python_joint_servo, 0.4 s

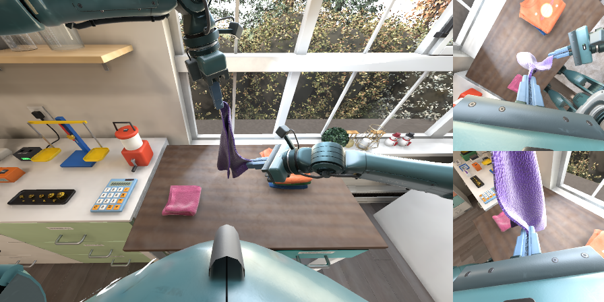R joints 73 61 -89 127 -122 31 18, 437 -80 1017, 45 68 -58, 85 -53 4, 3. L joints 123 19 -104 82 -58 80 -7, 489 22 1199, 10 -19 -98, -92 -39 -2, 3. Torso joints 446. Base. Head 0 43. Camera 112 0 1379, 73 0 -68, 0 -100 0
right.servo_j([1.281, 1.058, -1.556, 2.224, -2.128, 0.545, 0.321])
right.gripper.move(0.003)
left.servo_j([2.151, 0.331, -1.821, 1.433, -1.016, 1.395, -0.126])
left.gripper.move(0.003)
torso.move(0.446)
base.move(0.000, 0.000, 0.000)
head.move(0.001, 0.753)

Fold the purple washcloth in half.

right.servo_j([1.492, 1.046, -1.627, 2.154, -1.725, 0.705, -0.018])
left.servo_j([2.122, 0.378, -1.828, 1.499, -1.040, 1.380, -0.193])
left.gripper.move(0.001)
